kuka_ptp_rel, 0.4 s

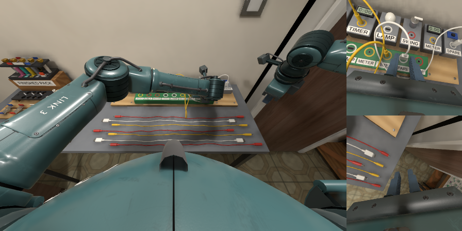R joints 108 69 -108 116 75 -88 3, 445 -361 145, 24 -25 -94, 66 -67 34, 19. L joints 85 -11 -107 69 44 -71 95, 562 -133 61, 71 -2 -71, -1 -100 1, 26. Torso joints 368. Base. Head 0 52. Camera 105 0 469, 62 0 -79, 0 -100 0

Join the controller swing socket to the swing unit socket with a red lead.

R: PTP_REL {A1 -0.04, A2 0.00, A3 -0.03, A4 0.00, A5 -0.04, A6 0.05, A7 0.01}
L: PTP_REL {A1 0.37, A2 0.22, A3 0.33, A4 1.12, A5 0.07, A6 -0.82, A7 0.33}
